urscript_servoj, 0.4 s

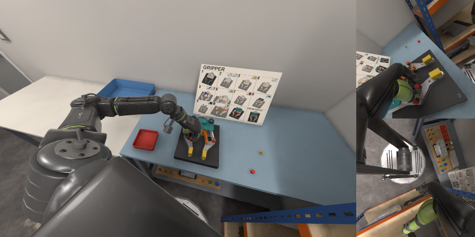R joints -63 8 -1 140 0 -80 -43, 1 -251 756, -43 -49 -76, 48 59 -65, 96, tips 15 -12 123, 21 106 124, 4 106 125, -13 107 122, -28 104 102. L joints 48 62 -62 122 78 -55 -15, 381 159 919, 0 -1 -100, -40 92 -1, 8, tips 15 -35 124, 24 -57 126, 6 -58 125, -10 -40 65, -21 -39 59. Torso joints 459. Base. Head 33 49. Camera 84 43 1425, 55 36 -76, 55 -84 0
servoj([-1.1046, 0.1330, -0.0249, 2.4478, 0.0083, -1.3996, -0.7469]) # right
rq_move(0) # right
set_thumb([0.015, -0.012, 0.123]) # right
set_index([0.021, 0.106, 0.124]) # right
set_middle([0.004, 0.106, 0.125]) # right
set_ring([-0.013, 0.107, 0.122]) # right
set_little([-0.028, 0.104, 0.102]) # right
servoj([0.8357, 1.0788, -1.0761, 2.1215, 1.3614, -0.9559, -0.2570]) # left
rq_move(234) # left
set_thumb([0.015, -0.035, 0.124]) # left
set_index([0.024, -0.057, 0.126]) # left
set_middle([0.006, -0.058, 0.125]) # left
set_ring([-0.010, -0.040, 0.065]) # left
set_little([-0.021, -0.039, 0.059]) # left
set_torso([0.459])
set_base([0.000, 0.000, 0.0000])
set_head([0.5781, 0.8567])

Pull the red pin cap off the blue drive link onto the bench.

servoj([0.8411, 1.0800, -1.0723, 2.1249, 1.3665, -0.9618, -0.2542]) # left
rq_move(255) # left
set_thumb([0.017, -0.053, 0.118]) # left
set_index([0.022, -0.048, 0.121]) # left
set_middle([0.006, -0.048, 0.121]) # left
set_ring([-0.009, -0.040, 0.061]) # left
set_little([-0.020, -0.040, 0.056]) # left
set_head([0.5770, 0.8565])
